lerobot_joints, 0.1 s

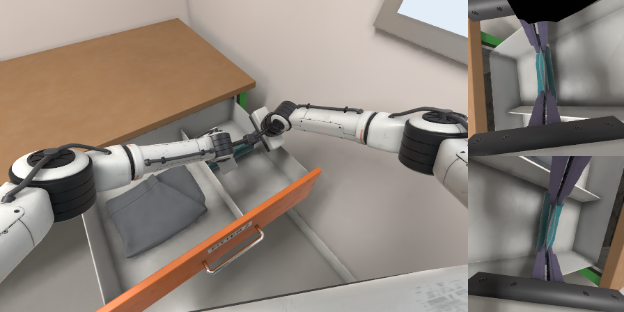R joints 66 25 -96 59 67 -36 -70, 661 -154 713, 46 20 -86, 79 35 51, 5. L joints 67 -2 -105 55 41 -53 13, 612 -36 714, 55 -4 -83, -79 -35 -50, 4. Torso joints 359. Base. Head -9 53. Camera 144 -11 1320, 60 -9 -80, -15 -99 0
{"right_j1.pos": 66.1, "right_j2.pos": 25.1, "right_j3.pos": -95.8, "right_j4.pos": 58.7, "right_j5.pos": 67.4, "right_j6.pos": -36.2, "right_j7.pos": -69.6, "right_grip.pos": 4, "left_j1.pos": 66.6, "left_j2.pos": -2.4, "left_j3.pos": -105.0, "left_j4.pos": 55.3, "left_j5.pos": 41.0, "left_j6.pos": -53.5, "left_j7.pos": 12.5, "left_grip.pos": 3, "t1.pos": 359.2, "forward.pos": 0.0, "left.pos": 0.0, "turn_left.pos": 0.0, "pan.pos": -8.7, "tilt.pos": 52.7}

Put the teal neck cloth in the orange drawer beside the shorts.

{"right_j1.pos": 65.0, "right_j2.pos": 25.3, "right_j3.pos": -95.9, "right_j4.pos": 58.6, "right_j5.pos": 68.3, "right_j6.pos": -37.9, "right_j7.pos": -70.6, "right_grip.pos": 0, "left_j1.pos": 64.8, "left_j2.pos": -2.9, "left_j3.pos": -104.4, "left_j4.pos": 54.4, "left_j5.pos": 42.7, "left_j6.pos": -52.8, "left_j7.pos": 11.5, "left_grip.pos": 2, "t1.pos": 359.8, "forward.pos": 0.0, "left.pos": 0.1, "turn_left.pos": 0.0, "pan.pos": -8.7, "tilt.pos": 52.7}
